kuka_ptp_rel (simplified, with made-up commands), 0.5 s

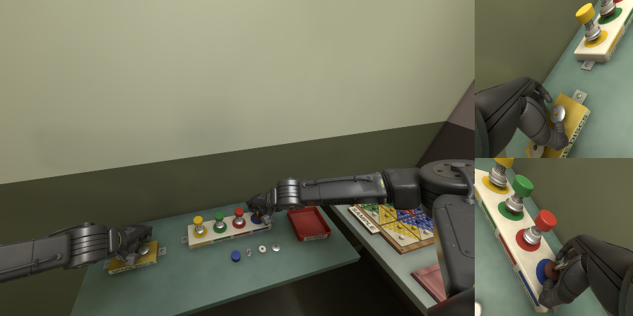R joints 93 57 -117 112 51 -39 53, 519 -201 793, 0 0 -100, 92 39 0, 24, tips 14 14 90, 13 65 91, 5 36 62, -8 34 55, -17 33 50. L joints 99 50 -125 116 43 -40 68, 503 158 791, 0 0 -100, -92 40 0, 24, tips 13 -14 91, 13 -65 92, 5 -37 63, -8 -34 56, -18 -32 50. Torso joints 632. Base. Camera 139 -24 1321, 79 -22 -56, -27 -96 0

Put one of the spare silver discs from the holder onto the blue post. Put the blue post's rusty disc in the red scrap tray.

R: GRIP(18.1)
R: SET_thumb({thumb_x 0.0, thumb_y 4.6, thumb_z -0.5})
R: SET_index({index_x 0.1, index_y -5.4, index_z 0.1})
L: PTP_REL {A1 -0.20, A2 -0.04, A3 0.06, A4 -0.10, A5 -0.16, A6 0.02, A7 0.06}
L: GRIP(17.3)
L: SET_thumb({thumb_x 1.1, thumb_y -4.5, thumb_z 0.6})
L: SET_index({index_x 1.7, index_y 4.5, index_z -0.1})
